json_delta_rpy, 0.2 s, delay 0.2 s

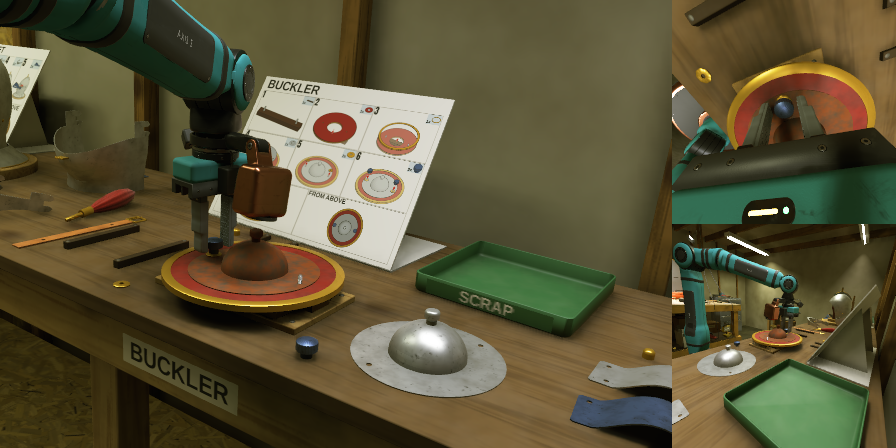R 462 364 58, 0 0 -100, 98 19 0, 35. Camera 58 -403 342, 61 74 -28, 79 -61 7

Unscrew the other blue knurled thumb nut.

{"arm": {"position": {"x": 0.1, "y": 0.0, "z": 0.4}, "rotation": {"roll": 0.4, "pitch": 0.3, "yaw": -2.7}, "grip": 0.00}}
